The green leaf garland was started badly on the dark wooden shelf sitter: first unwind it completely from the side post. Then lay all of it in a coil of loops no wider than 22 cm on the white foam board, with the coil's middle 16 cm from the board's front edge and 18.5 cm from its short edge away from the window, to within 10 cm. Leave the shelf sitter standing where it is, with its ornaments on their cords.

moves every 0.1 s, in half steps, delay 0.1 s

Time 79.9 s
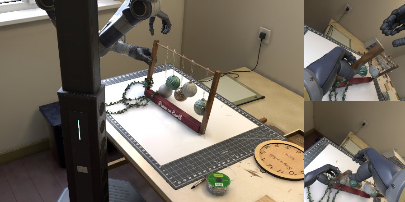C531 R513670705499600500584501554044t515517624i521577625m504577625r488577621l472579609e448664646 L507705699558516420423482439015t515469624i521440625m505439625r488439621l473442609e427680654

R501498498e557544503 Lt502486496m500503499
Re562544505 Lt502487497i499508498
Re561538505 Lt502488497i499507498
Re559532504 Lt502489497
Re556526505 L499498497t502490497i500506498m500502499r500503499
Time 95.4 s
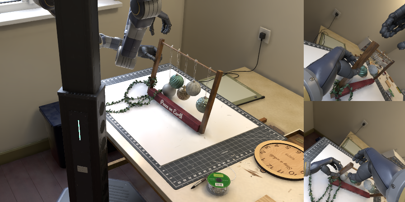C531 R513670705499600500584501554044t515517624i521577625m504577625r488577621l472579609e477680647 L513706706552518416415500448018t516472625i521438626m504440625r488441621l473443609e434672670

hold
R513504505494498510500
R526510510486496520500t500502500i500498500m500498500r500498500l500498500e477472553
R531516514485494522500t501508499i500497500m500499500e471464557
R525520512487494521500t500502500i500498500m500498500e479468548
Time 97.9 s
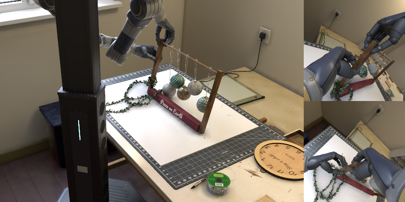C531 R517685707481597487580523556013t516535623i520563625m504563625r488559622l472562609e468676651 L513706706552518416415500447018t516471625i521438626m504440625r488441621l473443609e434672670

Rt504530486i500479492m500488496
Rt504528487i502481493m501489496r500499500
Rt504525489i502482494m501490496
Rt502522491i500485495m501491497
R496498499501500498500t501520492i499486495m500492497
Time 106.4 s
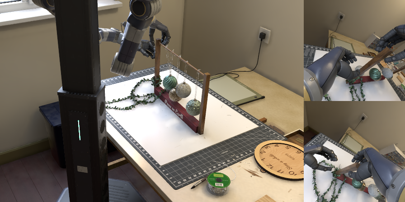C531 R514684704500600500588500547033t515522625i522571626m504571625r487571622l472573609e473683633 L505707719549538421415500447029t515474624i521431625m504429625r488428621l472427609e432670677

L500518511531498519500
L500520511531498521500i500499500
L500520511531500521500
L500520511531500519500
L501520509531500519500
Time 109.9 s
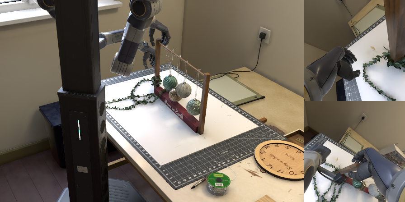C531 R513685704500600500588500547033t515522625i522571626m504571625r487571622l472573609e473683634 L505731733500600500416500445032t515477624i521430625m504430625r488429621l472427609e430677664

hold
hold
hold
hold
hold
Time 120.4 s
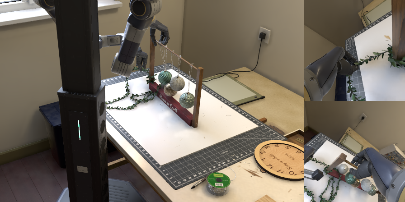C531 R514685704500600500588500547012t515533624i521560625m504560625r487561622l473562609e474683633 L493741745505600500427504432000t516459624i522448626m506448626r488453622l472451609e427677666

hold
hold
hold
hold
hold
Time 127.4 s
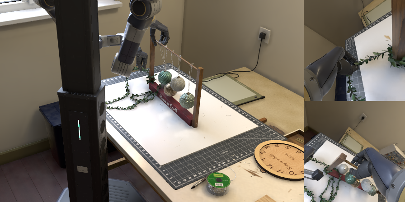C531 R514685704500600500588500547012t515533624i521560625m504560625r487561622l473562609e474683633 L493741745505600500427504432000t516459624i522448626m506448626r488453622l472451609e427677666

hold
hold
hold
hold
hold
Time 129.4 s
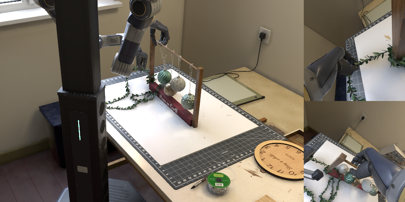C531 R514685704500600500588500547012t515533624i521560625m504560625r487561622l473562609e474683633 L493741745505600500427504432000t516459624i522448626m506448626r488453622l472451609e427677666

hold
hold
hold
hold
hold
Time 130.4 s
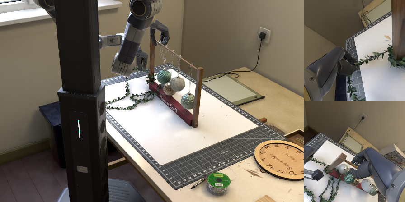C531 R514685704500600500588500547012t515533624i521560625m504560625r487561622l473562609e474683633 L493741745505600500427504432000t516459624i522448626m506448626r488453622l472451609e427677666

hold
hold
hold
hold
hold
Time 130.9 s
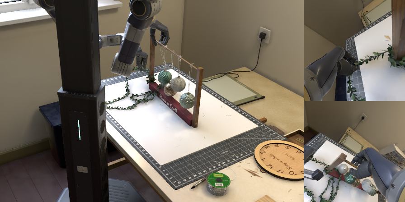C531 R514685704500600500588500547012t515533624i521560625m504560625r487561622l473562609e474683633 L493741745505600500427504432000t516459624i522448626m506448626r488453622l472451609e427677666

hold
hold
hold
hold
hold
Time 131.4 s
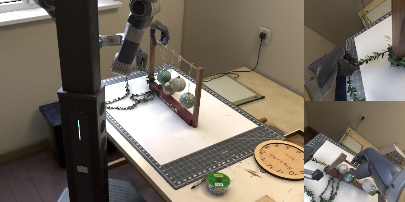C531 R514685704500600500588500547012t515533624i521560625m504560625r487561622l473562609e474683633 L493741745505600500427504432000t516459624i522448626m506448626r488453622l472451609e427677666

hold
hold
hold
hold
hold
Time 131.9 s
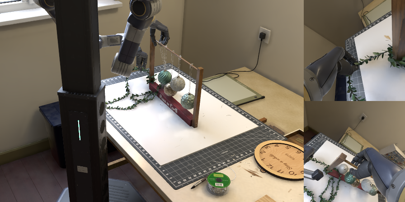C531 R514685704500600500588500547012t515533624i521560625m504560625r487561622l473562609e474683633 L493741745505600500427504432000t516459624i522448626m506448626r488453622l472451609e427677666

hold
hold
hold
hold
hold
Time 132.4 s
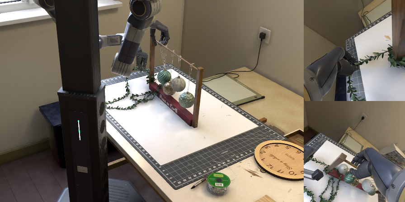C531 R514685704500600500588500547012t515533624i521560625m504560625r487561622l473562609e474683633 L493741745505600500427504432000t516459624i522448626m506448626r488453622l472451609e427677666

hold
hold
hold
hold
hold
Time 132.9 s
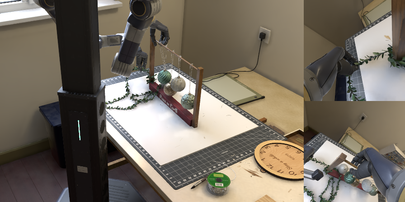C531 R514685704500600500588500547012t515533624i521560625m504560625r487561622l473562609e474683633 L493741745505600500427504432000t516459624i522448626m506448626r488453622l472451609e427677666

hold
hold
hold
hold
hold
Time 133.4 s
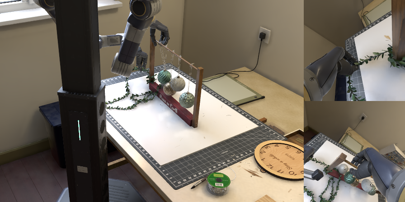C531 R514685704500600500588500547012t515533624i521560625m504560625r487561622l473562609e474683633 L493741745505600500427504432000t516459624i522448626m506448626r488453622l472451609e427677666

hold
hold
hold
hold
hold
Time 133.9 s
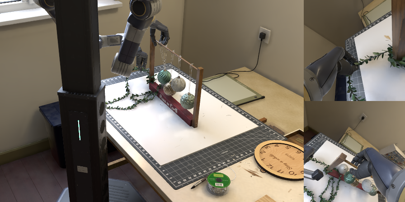C531 R514685704500600500588500547012t515533624i521560625m504560625r487561622l473562609e474683633 L493741745505600500427504432000t516459624i522448626m506448626r488453622l472451609e427677666

hold
hold
hold
hold
hold
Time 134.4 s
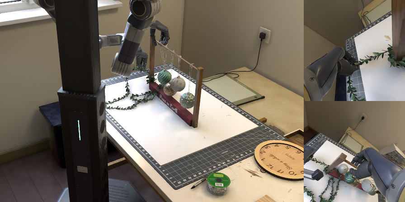C531 R514685704500600500588500547012t515533624i521560625m504560625r487561622l473562609e474683633 L493741745505600500427504432000t516459624i522448626m506448626r488453622l472451609e427677666

hold
hold
hold
hold
hold
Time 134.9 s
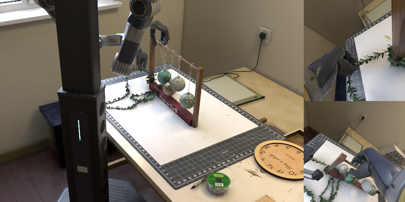C531 R514685704500600500588500547012t515533624i521560625m504560625r487561622l473562609e474683633 L493741745505600500427504432000t516459624i522448626m506448626r488453622l472451609e427677666

hold
hold
hold
hold
hold
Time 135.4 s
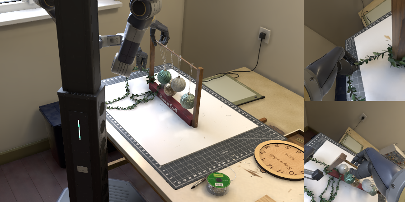C531 R514685704500600500588500547012t515533624i521560625m504560625r487561622l473562609e474683633 L493741745505600500427504432000t516459624i522448626m506448626r488453622l472451609e427677666

hold
hold
hold
hold
hold
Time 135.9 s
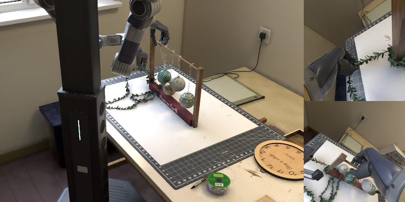C531 R514685704500600500588500547012t515533624i521560625m504560625r487561622l473562609e474683633 L493741745505600500427504432000t516459624i522448626m506448626r488453622l472451609e427677666

hold
hold
hold
hold
hold
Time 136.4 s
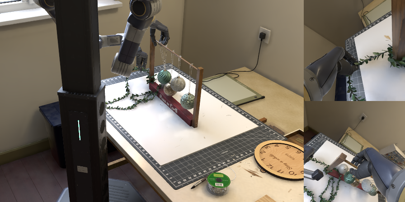C531 R514685704500600500588500547012t515533624i521560625m504560625r487561622l473562609e474683633 L493741745505600500427504432000t516459624i522448626m506448626r488453622l472451609e427677666

hold
hold
hold
hold
hold
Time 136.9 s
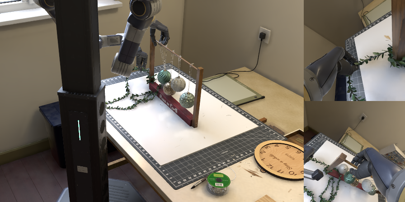C531 R514685704500600500588500547012t515533624i521560625m504560625r487561622l473562609e474683633 L493741745505600500427504432000t516459624i522448626m506448626r488453622l472451609e427677666

hold
hold
hold
hold
hold
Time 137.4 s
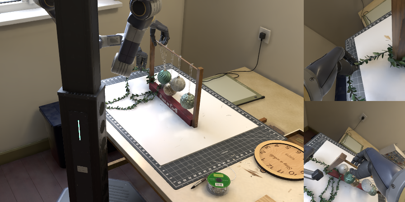C531 R514685704500600500588500547012t515533624i521560625m504560625r487561622l473562609e474683633 L493741745505600500427504432000t516459624i522448626m506448626r488453622l472451609e427677666

hold
hold
hold
hold
hold
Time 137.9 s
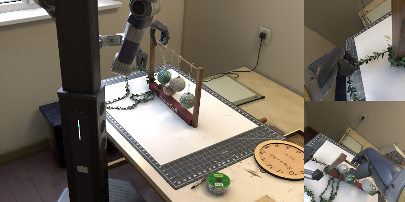C531 R514685704500600500588500547012t515533624i521560625m504560625r487561622l473562609e474683633 L493741745505600500427504432000t516459624i522448626m506448626r488453622l472451609e427677666

hold
hold
hold
hold
hold
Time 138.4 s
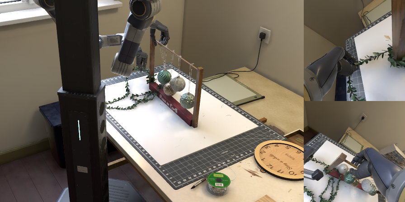C531 R514685704500600500588500547012t515533624i521560625m504560625r487561622l473562609e474683633 L493741745505600500427504432000t516459624i522448626m506448626r488453622l472451609e427677666

hold
hold
hold
hold
hold
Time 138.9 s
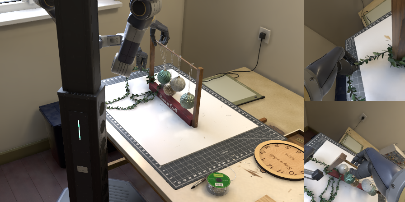C531 R514685704500600500588500547012t515533624i521560625m504560625r487561622l473562609e474683633 L493741745505600500427504432000t516459624i522448626m506448626r488453622l472451609e427677666

hold
hold
hold
hold
hold
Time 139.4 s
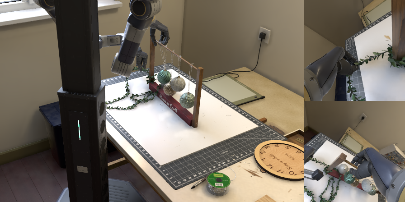C531 R514685704500600500588500547012t515533624i521560625m504560625r487561622l473562609e474683633 L493741745505600500427504432000t516459624i522448626m506448626r488453622l472451609e427677666

hold
hold
hold
hold
hold
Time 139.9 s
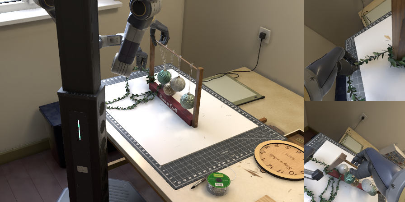C531 R514685704500600500588500547012t515533624i521560625m504560625r487561622l473562609e474683633 L493741745505600500427504432000t516459624i522448626m506448626r488453622l472451609e427677666

hold
hold
hold
hold
hold
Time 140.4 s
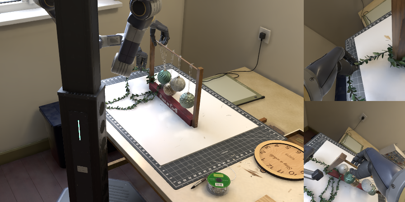C531 R514685704500600500588500547012t515533624i521560625m504560625r487561622l473562609e474683633 L493741745505600500427504432000t516459624i522448626m506448626r488453622l472451609e427677666

hold
hold
hold
hold
hold
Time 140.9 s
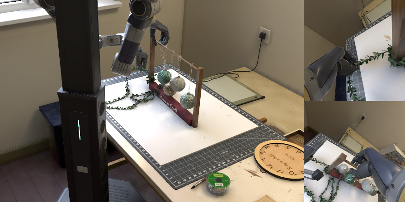C531 R514685704500600500588500547012t515533624i521560625m504560625r487561622l473562609e474683633 L493741745505600500427504432000t516459624i522448626m506448626r488453622l472451609e427677666

hold
hold
hold
hold
hold
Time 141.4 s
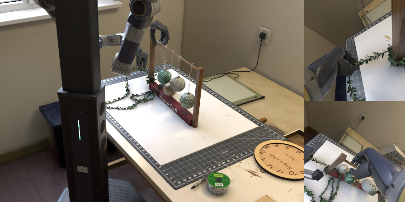C531 R514685704500600500588500547012t515533624i521560625m504560625r487561622l473562609e474683633 L493741745505600500427504432000t516459624i522448626m506448626r488453622l472451609e427677666

hold
hold
Rt500497500i500503500m500503500r500503500l500503500
Rt500489500i500511500m500512500r500510500l500512500
Rt500481500i500519500m500515500r500516500l500516501
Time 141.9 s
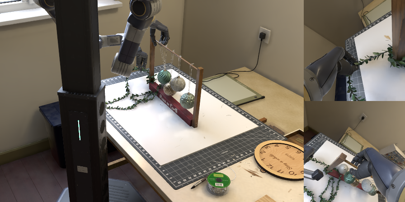C531 R514685704500600500588500547015t515532624i521562625m504562625r487562622l473564609e474683633 L493741745505600500427504432000t516459624i522448626m506448626r488453622l472451609e427677666

Rt500483500m500516500l500515500
Rm500511500r500511500l500510499
Rm500506500r500506500l500505499
hold
hold
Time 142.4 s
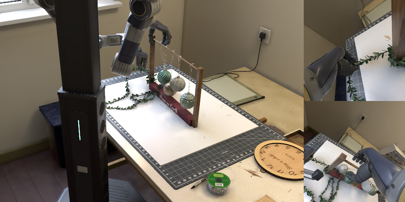C531 R514685704500600500588500547051t515513624i521580625m504580625r487580622l473582609e474683633 L493741745505600500427504432000t516459624i522448626m506448626r488453622l472451609e427677666

hold
R498480499 L499498497501502498500
R494456498 L499498497503502497500
R480454486497492497500 L496498499505502493500
R461464474494482493500e482494497 L497498497508504490500
R447478466490474492500e484498476 L497498497511506487500
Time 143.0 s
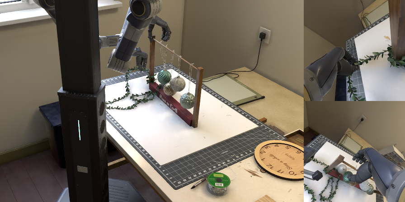C531 R513679704500600500588500547052t515513624i521580625m504581625r487581622l473583609e470681637 L494741745507600501426506433000t516459624i522448626m506448626r488453622l472451609e425678665

R443490465488470491500e485498462 L497496497512508485500
R454502475490468487500e502506458 L495496496513508484500
R465508486491468486500 L497496497514510482500
R474514494493468486500 L499498497514510482500
R483518500495468485500 L496498499513508484500
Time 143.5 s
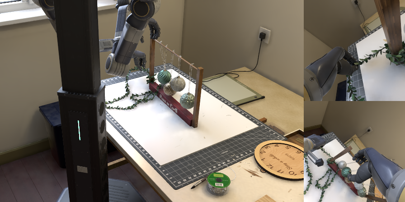C531 R500676696513599492570497572052t515513624i521580625m504581625r487581622l473583609e470682628 L493740745522597512424525440000t516459624i522448626m506448626r488453622l472451609e419682662

R487518501495468485500 L497500497512506485500
R486518503493468484500 L499496497510506487500
R486518503496468483500 L497498497506504490500
R486520503496470483500 L498496499505502493500
R488520504495470485500e563506493 L498498499503502497500
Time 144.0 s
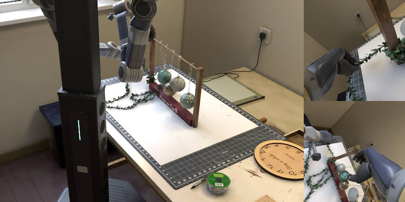C531 R496681697530595493544492590052t515513624i521580625m504581625r487581622l473583609e485686622 L493740745536591520425541448000t516459624i522448626m506448626r488453622l472451609e414683661

R488520504495468485500e562504495
R488520502495468485500e557502492
R487520501496468483500
R487520501496468483500
R486520503495468485500
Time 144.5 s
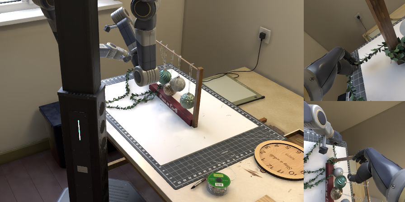C531 R494686698546589501513492599052t515513624i521580625m504581625r487581622l473583609e501687619 L493740745537591521425542449000t516459624i522448626m506448626r488453622l472451609e414684661

R488520504495470485500
R490520505496470483500
R495524507496468483500e537492487
R500528511498468484500
R506532517500468485500
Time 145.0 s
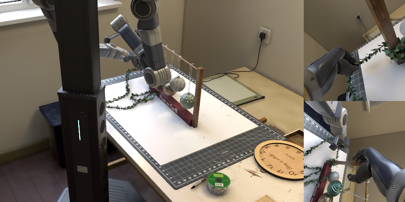C531 R491692700557582511485497599052t515513624i521580625m504581625r487581622l473583609e513686617 L493740745537591521425542449000t516459624i522448626m506448626r488453622l472451609e414684661

R514536525504468484500
R524542531505470487500
R532542534504474489500
R537536532503484493500
R538528528501492496500
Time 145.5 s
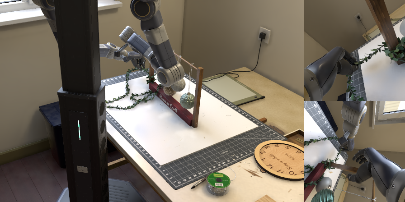C531 R496702708562573530457500590052t515513624i521580625m504581625r487581622l473583609e526681612 L493740745537591521425542449000t516459624i522448626m506448626r488453622l472451609e414684661

R539522526e512494496
R535518525502500501500e509496499
R522512515
R507504503
R501498498
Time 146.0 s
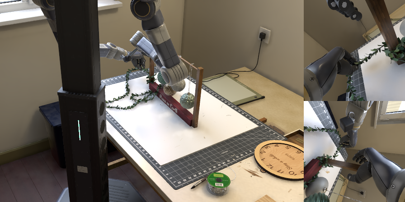C531 R507709716562571534452500588052t515513624i521580625m504581625r487581622l473583609e529679611 L493740745537591521425542449000t516459624i522448626m506448626r488453622l472451609e414683661

hold
hold
hold
R496500499t500507500i500493500m500494500r500493500l500493500
R494500498t500513500i500488500m500488500r500488500l500488500
R495498496i500488500m500488500r500488500l500488500
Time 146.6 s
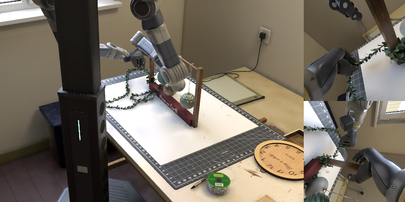C531 R507709716562571534452500588052t515513624i521580625m504580625r487580622l473583609e529679611 L493740745537591521425542449000t516459624i522448626m506448626r488453622l472451609e414683661

R495498496t500511500i500487500m500488500r500487500l500488500
Rt500509500i500494500m500495500r500494500l500495500
Rt500502500i500495500m500495500r500495500l500495500
Rm500496500l500497500
Rt501507498i499494498m500498499r500494500l500494500
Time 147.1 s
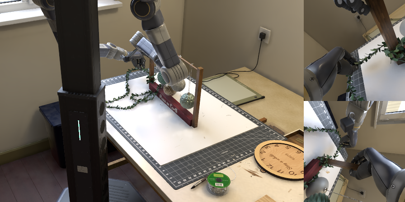C531 R506709716562571534452500588020t515529624i521563626m504565625r487564622l472566609e529679611 L493740745537591521425542449000t516459624i522448626m506448626r488453622l472451609e414683661

Rt503522493i499487496m500494498r500499500l500499500
Rt504534485i499480492m500492496r500495500l500495500
Rt504531487
Rt503528489m501492497r500496500l500496500
Rt502524490i498482493
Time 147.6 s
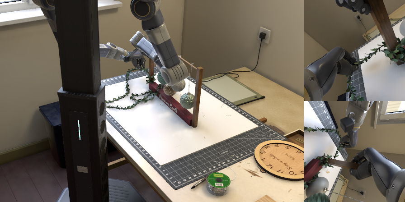C531 R506709716562571534452500588014t515533623i522561625m504562624r487559622l472561609e529679611 L493740745537591521425542449000t516459624i522448626m506448626r488453622l472451609e414683661

Rt502521492i498485495m501494498
Rt501516494i498488496m500496498
Rt500512496i498490497m500497499
R500500496t500509497i499491497
R502500490t500508498i499492498
